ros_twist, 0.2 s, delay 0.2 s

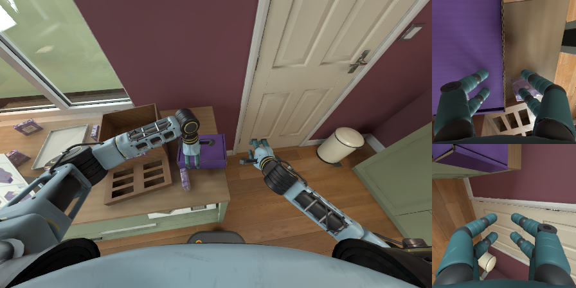R 464 -164 973, 84 7 -54, 54 1 84, 22, tips 19 -19 131, 19 19 131, -19 19 131, -19 -19 131. L 441 95 914, -8 0 -100, -100 -2 8, 52, tips 18 35 131, 19 -33 131, -19 -34 131, -19 34 131. Base. Head 0 54. Camera 125 0 1477, 58 0 -81, 0 -100 0

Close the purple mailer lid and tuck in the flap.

right_twist: {linear: {x: -0.018, y: -0.023, z: -0.002}, angular: {x: 0.08, y: 0.23, z: -0.13}}
right_gripper: {position: 0.012}
right_thumb: {thumb_x: 0.000, thumb_y: 0.015, thumb_z: 0.000}
right_index: {index_x: 0.000, index_y: -0.015, index_z: 0.000}
right_middle: {middle_x: 0.000, middle_y: -0.010, middle_z: 0.000}
right_ring: {ring_x: 0.000, ring_y: 0.015, ring_z: 0.000}
left_twist: {linear: {x: -0.005, y: 0.040, z: 0.109}, angular: {x: 0.00, y: -0.34, z: 0.04}}
left_gripper: {position: 0.030}
left_thumb: {thumb_x: 0.000, thumb_y: -0.048, thumb_z: 0.001}
left_index: {index_x: 0.000, index_y: 0.051, index_z: -0.003}
left_middle: {middle_x: 0.000, middle_y: 0.051, middle_z: -0.004}
left_ring: {ring_x: 0.000, ring_y: -0.042, ring_z: 0.001}
cmd_vel: {linear: {x: 0.000, y: 0.000}, angular: {z: 0.00}}
head: {pan: 0.00, tilt: 0.00}
